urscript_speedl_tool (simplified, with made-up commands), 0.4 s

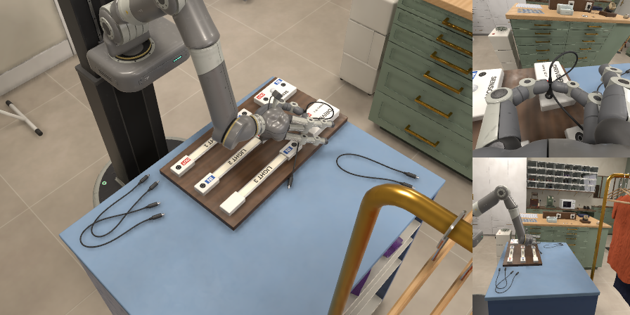R 171 1048 1019, 80 31 51, 54 -2 -84, 4, tips 0 -16 159, 30 96 176, 0 11 161, -30 100 175. Base. Camera 1988, -3 77 63, 100 3 0

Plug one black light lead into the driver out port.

speedl(in_tool([0.000, 0.000, 0.000, 0.00, 0.00, 0.00]), a=5)
rq_move(230)
set_thumb([0.000, -0.033, 0.009])
set_index([0.000, 0.011, -0.005])
set_middle([0.000, 0.041, 0.015])
set_ring([0.000, 0.009, -0.005])
set_base([0.000, 0.000, 0.000])
